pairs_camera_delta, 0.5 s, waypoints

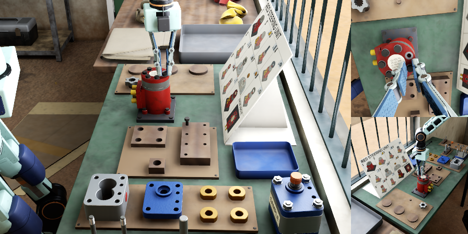R -33 -140 1270, 2 85 53, 99 -8 9, 14. Base. Camera 1527, -2 -85 -53

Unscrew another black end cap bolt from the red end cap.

position x=+3 y=+0 z=+0 rotation rx=+0.9 ry=+26.2 rz=+16.8 grip=+15 | base forward=+0 left=+0 turn_left=+0.0
